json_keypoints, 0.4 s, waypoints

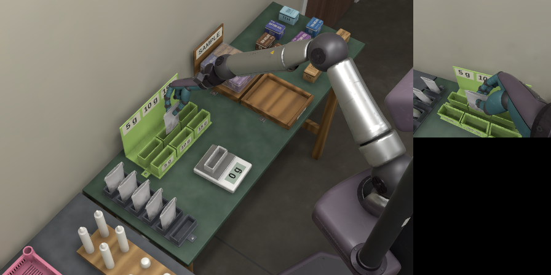R 668 322 171, -22 51 -83, 91 42 1, 5, tips 15 37 124, 24 57 125, 6 58 125, -10 41 58, -22 41 53. Base. Camera -320 757 1497, 51 -29 -81, -49 -87 0
{"arm": {"points": [695.3, 260.5, 270.7, 657.0, 316.7, 171.1, 679.7, 327.3, 171.4], "thumb": [15.4, 37.4, 124.1], "index": [23.8, 56.9, 125.3], "middle": [6.4, 57.9, 125.2], "ring": [-10.4, 41.0, 58.0], "little": [-21.8, 41.1, 52.7]}, "base": [0.0, 0.0, 0.000]}

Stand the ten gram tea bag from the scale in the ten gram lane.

{"arm": {"points": [714.5, 269.3, 256.2, 681.5, 328.6, 156.7, 699.9, 336.4, 157.3], "thumb": [16.3, 43.5, 122.3], "index": [23.0, 54.2, 124.3], "middle": [6.2, 56.0, 124.2], "ring": [-10.2, 42.9, 57.2], "little": [-21.7, 41.0, 51.9]}, "base": [-0.2, 0.0, 0.000]}
